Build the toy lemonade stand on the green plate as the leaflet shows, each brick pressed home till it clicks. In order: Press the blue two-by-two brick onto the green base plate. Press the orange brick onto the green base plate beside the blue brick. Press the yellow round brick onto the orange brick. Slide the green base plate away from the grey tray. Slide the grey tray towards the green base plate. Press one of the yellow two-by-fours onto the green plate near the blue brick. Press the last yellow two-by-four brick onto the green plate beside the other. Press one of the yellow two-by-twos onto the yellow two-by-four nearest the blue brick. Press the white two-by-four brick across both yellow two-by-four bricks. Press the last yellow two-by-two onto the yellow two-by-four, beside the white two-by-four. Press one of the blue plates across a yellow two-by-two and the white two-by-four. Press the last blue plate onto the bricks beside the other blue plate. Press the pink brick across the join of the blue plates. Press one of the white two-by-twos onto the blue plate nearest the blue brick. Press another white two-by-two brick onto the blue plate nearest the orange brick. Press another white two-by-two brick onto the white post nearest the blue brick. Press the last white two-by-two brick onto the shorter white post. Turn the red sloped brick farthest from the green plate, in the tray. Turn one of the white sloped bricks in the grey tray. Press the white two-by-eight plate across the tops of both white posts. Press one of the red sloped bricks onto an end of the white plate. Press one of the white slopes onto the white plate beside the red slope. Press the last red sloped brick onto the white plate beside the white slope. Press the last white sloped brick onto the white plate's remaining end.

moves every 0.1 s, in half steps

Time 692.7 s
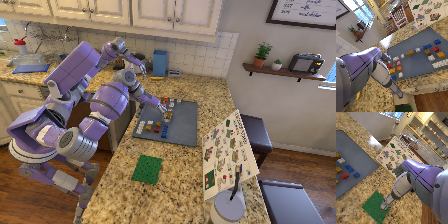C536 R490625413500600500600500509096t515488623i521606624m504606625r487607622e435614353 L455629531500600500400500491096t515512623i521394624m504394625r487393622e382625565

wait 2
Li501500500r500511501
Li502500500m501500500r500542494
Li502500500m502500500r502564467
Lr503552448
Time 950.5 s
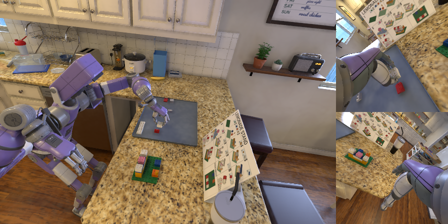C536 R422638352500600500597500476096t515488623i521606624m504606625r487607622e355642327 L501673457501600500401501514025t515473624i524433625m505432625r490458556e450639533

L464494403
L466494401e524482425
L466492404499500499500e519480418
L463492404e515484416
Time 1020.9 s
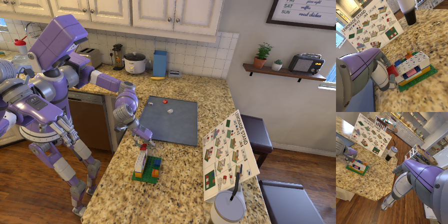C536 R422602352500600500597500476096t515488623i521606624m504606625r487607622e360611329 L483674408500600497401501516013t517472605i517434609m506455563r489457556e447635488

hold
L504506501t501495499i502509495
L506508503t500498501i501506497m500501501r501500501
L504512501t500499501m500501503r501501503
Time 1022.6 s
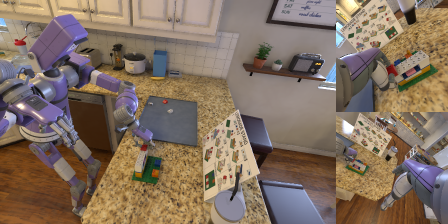C536 R423602352500600500597500476096t515488623i521606624m504606625r487607622e360611329 L483675408500600498401501516013t517472602i517431609m506456568r490459561e447635488

L500492500t499503501i499497500
L499482499t499506502i499494499m500500503r500500502
L500472500t500506503i500496499m500500505r500501504
L501460504t500505503m500500506r500501504
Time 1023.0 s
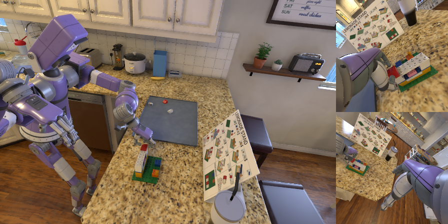C536 R422602352500600500597500476096t515488623i521606624m504606625r487607622e360611329 L483671408500600497401501516021t516477604i516426608m506456570r490459562e447633488

L503454514500502500500t500503502r500500503
L513458541500508500500
L522470572500512500500m500500501
L527486592500514500500e505492595
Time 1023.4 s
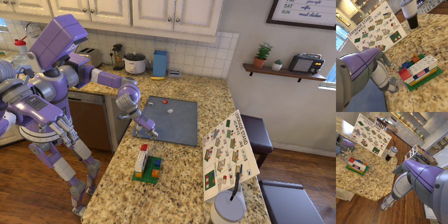C536 R422602352500600500597500476096t515488623i521606624m504606625r487607622e360611329 L486662416501600497402501521024t516480606i517426608m506456574r490459565e449630496

L530500603500516500500r500500501e496498606
L530510603500516500500e488506606
L529518602501514499500e479508601
L532522605501514499500e471508598
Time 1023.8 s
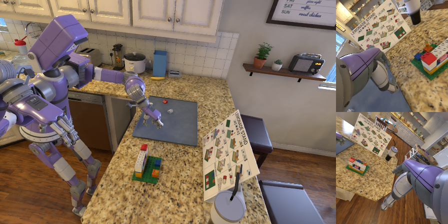C536 R422602352500600500597500476096t515488623i521606624m504606625r487607622e360611329 L492664439502600498405502532024t516480606i517426608m506456574r490460566e447630520

L530522600499516499500e466504591
L530526603499516499500
L530526603500514500500
L532524605500514500500
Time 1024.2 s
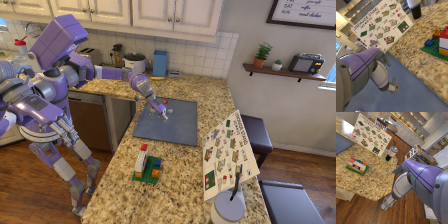C536 R422602352500600500597500476096t515488623i521606624m504606625r487607622e360611329 L499669462502600497410503543024t516480606i517426608m506456574r490459566e439631539

L530524603500516500500
L530524606500516497500
L530524603500516497500
L530526603501514499500e469490537
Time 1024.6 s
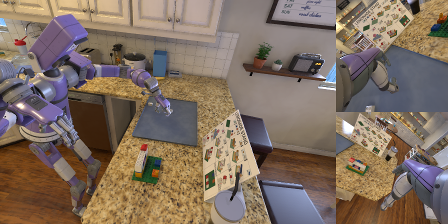C536 R422602352500600500597500476096t515488623i521606624m504606625r487607622e360611329 L506674484503600497416504554024t516480606i517426608m506456574r490459566e430631551

L530522603500514500500
L529522602499516499500
L529526602500516497500
L530524600501516499500
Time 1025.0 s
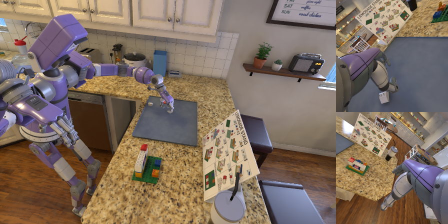C536 R422602352500600500597500476096t515488623i521606624m504606625r487607622e360611329 L512679507504600496422505563024t516480606i517426608m506456574r490459566e426630555

L527522595501514499500
L524520580501512499500
L520518571501512499500
L514518551501510499500
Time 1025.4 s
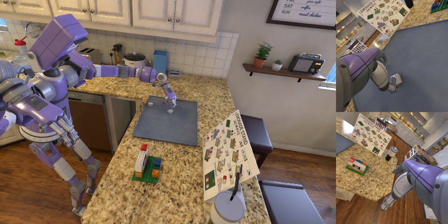C536 R422602352500600500597500476096t515488623i521606624m504606625r487607622e360611329 L518684526504600496429506570024t516480606i517426608m506456574r490459566e428633552

L510518535501506499500
L506510520
L503502506
hold
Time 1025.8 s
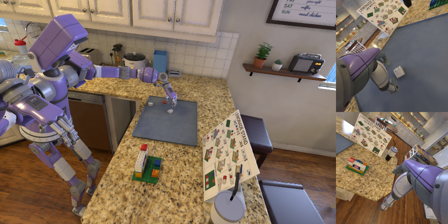C536 R422602352500600500597500476096t515488623i521606624m504606625r487607622e360611329 L519686530504600496431506572024t516480606i517426608m506456574r490459566e430633550

hold
hold
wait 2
L501498501
hold
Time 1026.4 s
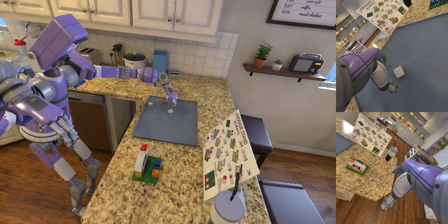C536 R422602352500600500597500476096t515488623i521606624m504606625r487607622e360611329 L519686531504600496431506572024t516480606i517426608m506456574r490459566e430633550

L500500500
hold
hold
L501516487
L504534476499500499500
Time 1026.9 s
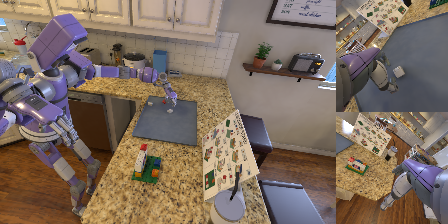C536 R422602352500600500597500476096t515488623i521606624m504606625r487607622e360611329 L520687530504600496431506572024t516480606i517426608m506456574r490459566e430634549

L503548477
L501554487
L500546494e506514489
L500534497
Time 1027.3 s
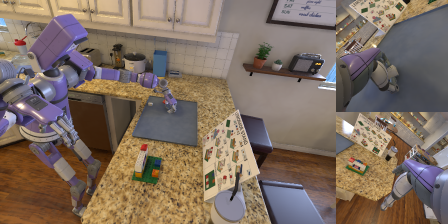C536 R422602352500600500597500476096t515488623i521606624m504606625r487607622e360611329 L520698526505600495431507572024t516480606i517426608m506456573r490459566e431638546

L500518500500498500500m500500501
hold
hold
hold
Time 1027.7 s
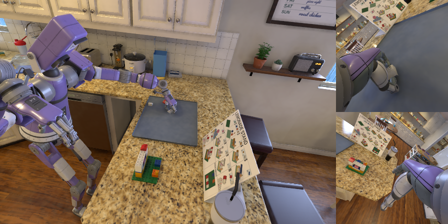C536 R422602352500600500597500476096t515488623i521606624m504606625r487607622e360611329 L520698526506600495431508571024t516480606i517426608m506457571r490459566e431639546

Lt500498500i500503500m500500504
Lt500496500i500505500m500500503
Li500505500
Li501505500
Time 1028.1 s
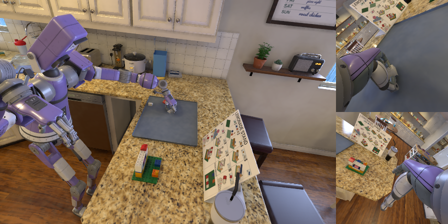C536 R422602352500600500597500476096t515488623i521606624m504606625r487607622e360611329 L520698526506600495431508571019t516477606i517430608m506457571r490459566e431639546

Lt500500501i500505500
Lt500502500i501505500
Lt500501500i500501500
Lt501497499i501503498m500500502r500500499
Lt501492498i501507497m500500499r500500497
Lt501490497i502509495m500500497
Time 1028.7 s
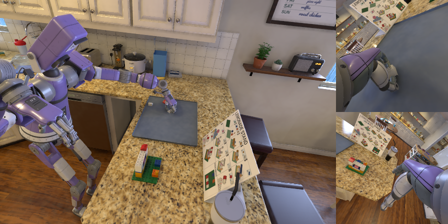C536 R422602352500600500597500476096t515488623i521606624m504606625r487607622e360611329 L520698526506600495431508572017t517477606i518434608m506456571r490459565e431639546

Lm500500497r500500497
Lm500500497r500500497
Li501510496m500500497
Lm500500497r500500497
